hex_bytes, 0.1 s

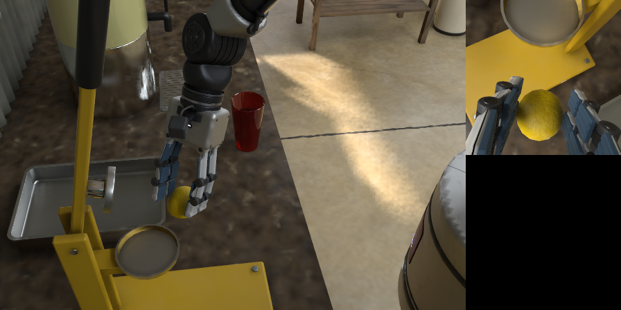R -85 575 523, -23 91 -35, -85 -1 53, 53. Camera 787, 0 68 73, 100 0 0

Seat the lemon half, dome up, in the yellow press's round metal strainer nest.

87F7C279B79B7FB8C69AE
